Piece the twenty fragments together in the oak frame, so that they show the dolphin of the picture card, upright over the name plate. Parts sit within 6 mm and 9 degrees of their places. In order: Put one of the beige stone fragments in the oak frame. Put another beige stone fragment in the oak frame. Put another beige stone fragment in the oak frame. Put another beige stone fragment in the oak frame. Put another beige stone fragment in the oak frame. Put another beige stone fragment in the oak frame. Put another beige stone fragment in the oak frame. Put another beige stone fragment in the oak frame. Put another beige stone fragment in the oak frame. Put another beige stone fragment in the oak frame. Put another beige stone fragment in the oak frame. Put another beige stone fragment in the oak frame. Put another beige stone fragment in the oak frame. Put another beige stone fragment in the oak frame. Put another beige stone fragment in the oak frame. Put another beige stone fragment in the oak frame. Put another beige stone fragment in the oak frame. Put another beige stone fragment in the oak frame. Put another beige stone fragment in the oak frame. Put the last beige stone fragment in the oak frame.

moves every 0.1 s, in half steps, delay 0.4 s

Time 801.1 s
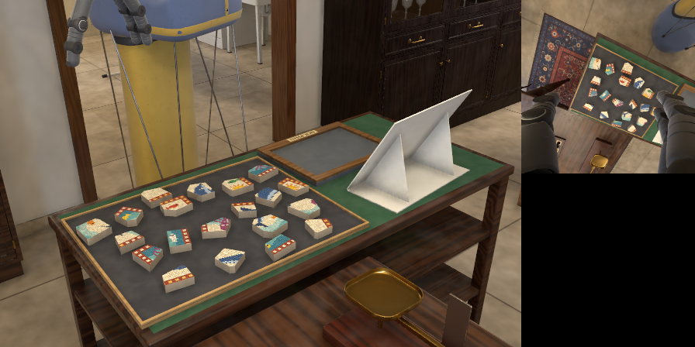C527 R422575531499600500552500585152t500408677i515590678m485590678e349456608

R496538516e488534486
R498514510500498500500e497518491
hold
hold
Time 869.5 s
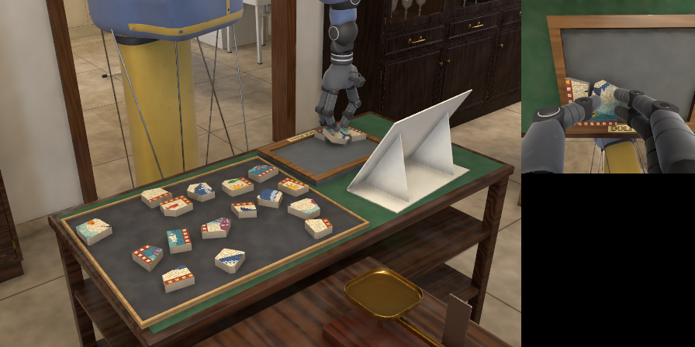C527 R553656636500600500418500443012t500482674i515516676m485518676e474512590

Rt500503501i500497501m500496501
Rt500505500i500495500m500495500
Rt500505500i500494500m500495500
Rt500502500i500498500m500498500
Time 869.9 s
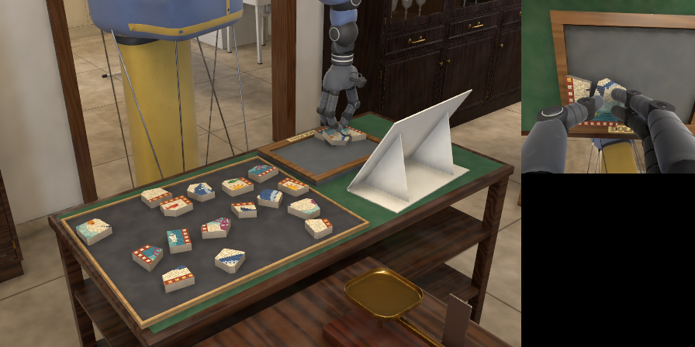C527 R553656637500600500419500442012t500481676i515515678m485517678e474512590

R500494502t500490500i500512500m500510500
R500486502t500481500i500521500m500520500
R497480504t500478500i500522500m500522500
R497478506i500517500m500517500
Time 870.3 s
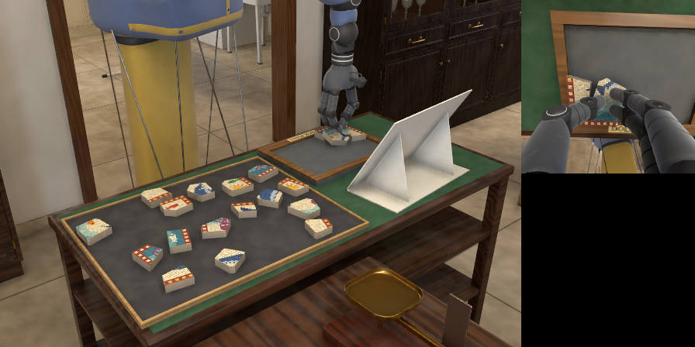C527 R553656637500600500419500442002t500486677i515510678m485511678e474512590

R495480507
R493484509
R490490513
R488494514
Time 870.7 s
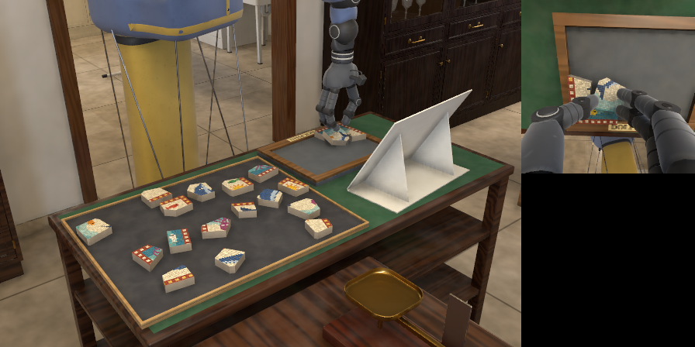C527 R553654637500600500419500442040t500467677i515529678m485530678e474510590

R488498514
R488500514
R490500515
R494498511
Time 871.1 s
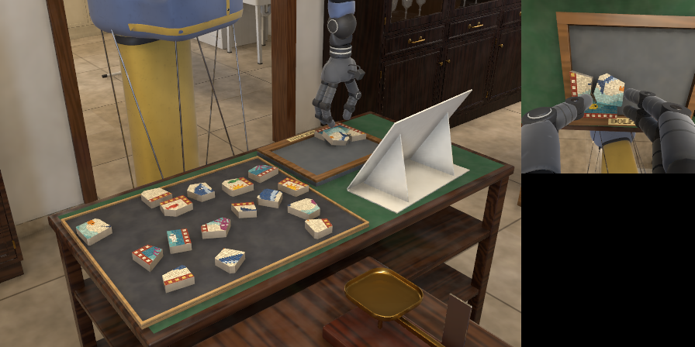C527 R551651639500600500419500442051t500463677i515536678m485536678e473509590

R497498508
R497498506
hold
hold
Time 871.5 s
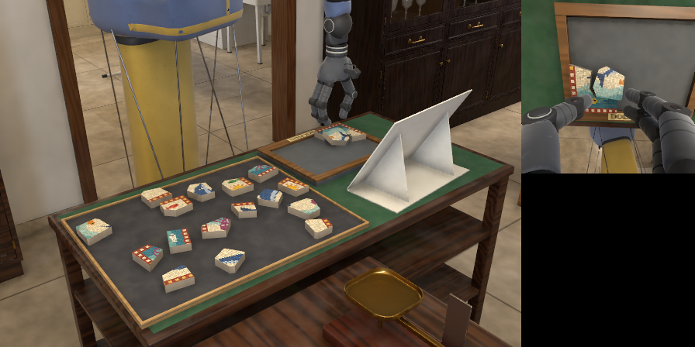C527 R549652641500600500419500442051t500463677i515536678m485536678e473509590

R500498502t500501500i500499500m500499500
R502502498504502503500t500503499i500498499m500497499
R505506493507506507500t500506499i500495499m500495499
R510510485512510512500t500502500i500498500m500498500
R513510482516512517500t500499500i500500501
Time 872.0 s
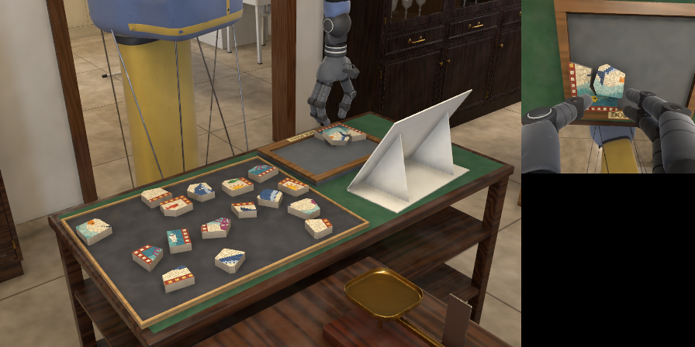C527 R549652642500600500419500442051t500463677i515536678m485536678e473509590

R513512480517514519500
R513512480515514519500i500501500m500501500
R511514483512512514500
R507514491509508509500
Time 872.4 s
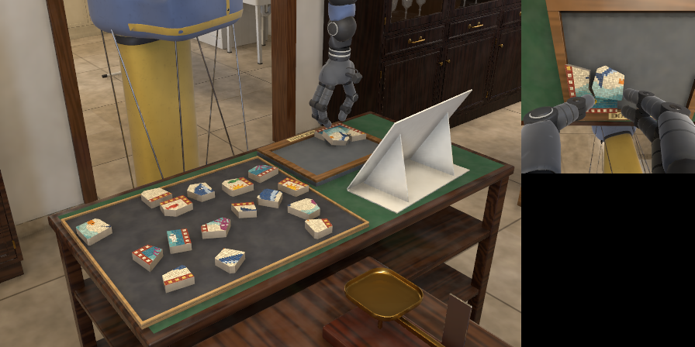C527 R550654639493600507416498446044t500466676i515533678m485533678e474513590

R502516498
R499514504e513510508
R495510505
R497504506
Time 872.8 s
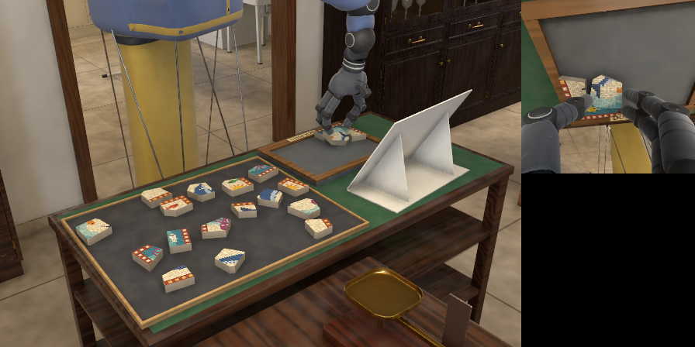C527 R552657635483597520411494454047t500464676i515534678m485534678e477518591

R498502502
hold
hold
Rt500503500i500496500m500496500
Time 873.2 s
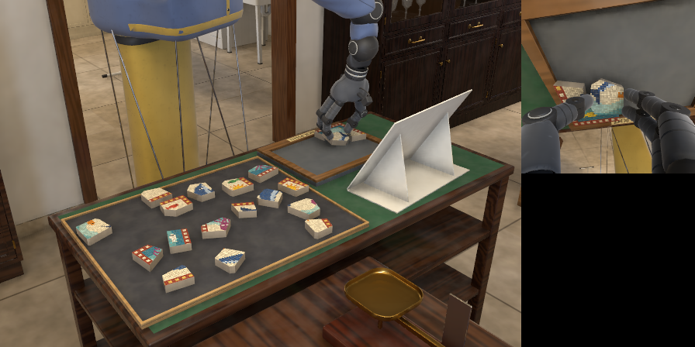C527 R552660635482596521411493454047t500464676i515534678m485534678e478519591

Rt500504500i500495500m500495500
Ri500495500m500500501
R499498504t500504500i500495500m500501500
Rt500504501i500495500
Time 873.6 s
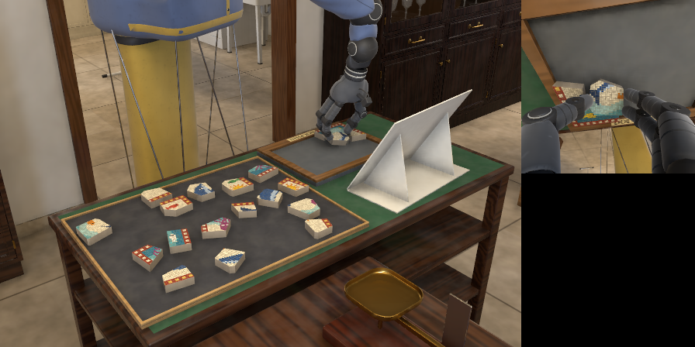C527 R552661635482596521411493454047t500465676i515534678m485534678e478520591

Ri500500499
Rt500505500
Rt500501500i500499500m500499500
Rt500505498i500495499m500496499
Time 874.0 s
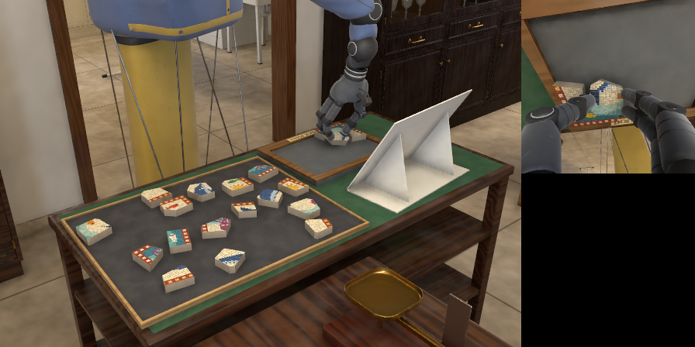C527 R552660635482596520411493455040t500469676i515529678m485534678e478519591

Rt500509497i500491499m500492499
Rm500493498
Rt500509497i500492498
Rt500510497m500494499
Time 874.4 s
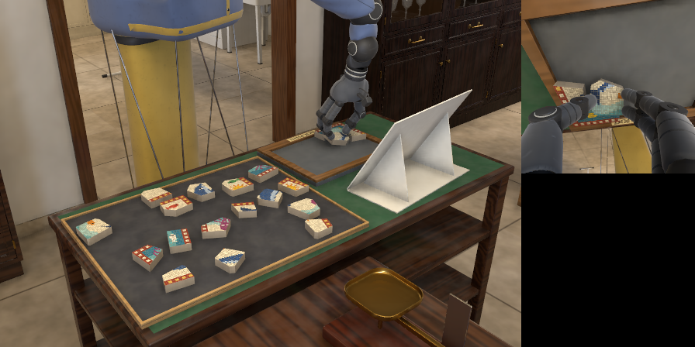C527 R552660635482596520411493455039t500470677i515530678m485534678e478519591

Rt500511497i500491498m500493499
Rm500492498
R497498504
R497490504
R497478504
R499466504497496495500
R501462506491492491500
R502474510486486486500
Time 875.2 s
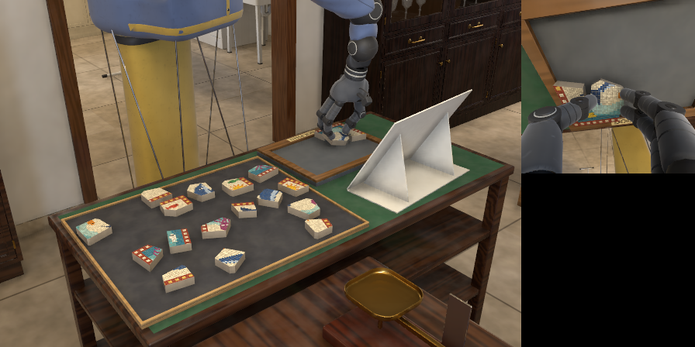C527 R552660635482596520411493454037t500471677i515528678m485532678e478519591

R504492513483482481500
R504506511481482479500
R502512510481486481500
R499508508488492488500
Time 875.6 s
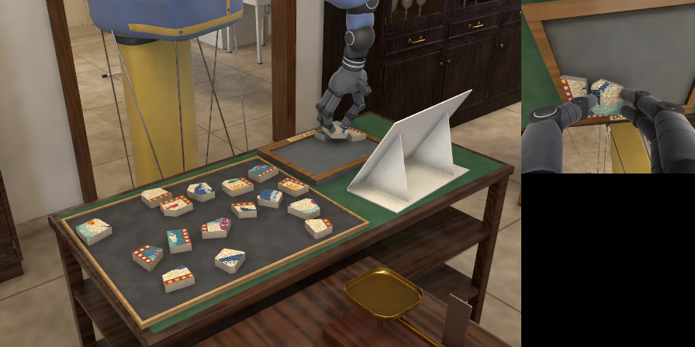C527 R552654636487598514414496450036t500471677i515528678m485532678e475514591

R499500504495498495500
hold
hold
R499498504
